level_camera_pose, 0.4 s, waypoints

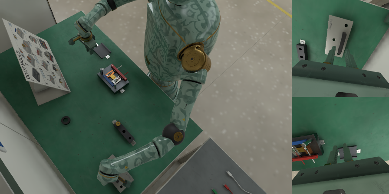R -232 1049 772, 1 100 1, -72 1 69, 18. L -53 1048 81, 1 100 2, -73 2 -68, 30. Base. Camera 1162, 9 90 42, 99 -10 0
R442762443501600501428501569018 L487762270501600502427502432030 B500500500

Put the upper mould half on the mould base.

L487764269501600501427501432030
